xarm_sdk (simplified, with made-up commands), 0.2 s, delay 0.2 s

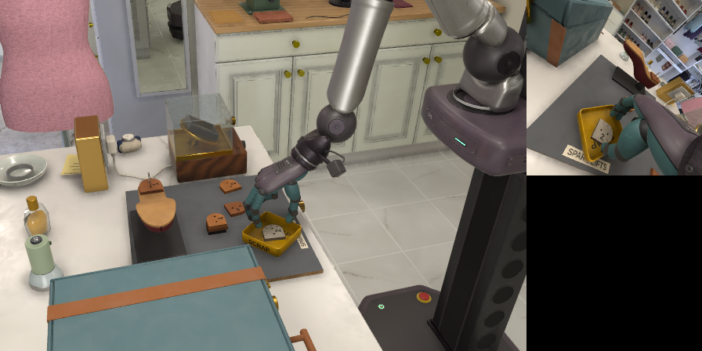R 535 48 54, 4 -1 -100, 100 -8 4, 51, tips 15 13 125, 24 79 125, 7 79 125, -10 41 60, -22 40 55. Camera 815 889 734, -25 -80 -54, -96 28 2
arm.set_servo_cartesian([534.5, 47.6, 53.7, 177.9, 0.2, 85.5])
arm.set_gripper_position(450)
arm.move_thumb(14.7, 13.0, 124.5)
arm.move_index(23.6, 78.6, 125.3)
arm.move_middle(6.6, 78.9, 125.3)
arm.move_ring(-9.8, 40.5, 60.5)
arm.move_little(-21.6, 40.1, 55.2)

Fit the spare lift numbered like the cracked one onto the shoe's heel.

arm.set_servo_cartesian([556.7, -48.4, 56.4, 178.9, 0.5, 92.9])
arm.set_gripper_position(446)
arm.move_thumb(14.4, 13.5, 124.5)
arm.move_index(23.6, 79.6, 125.3)
arm.move_middle(6.5, 78.3, 125.3)
arm.move_ring(-9.8, 39.8, 65.6)
arm.move_little(-21.3, 39.1, 59.8)
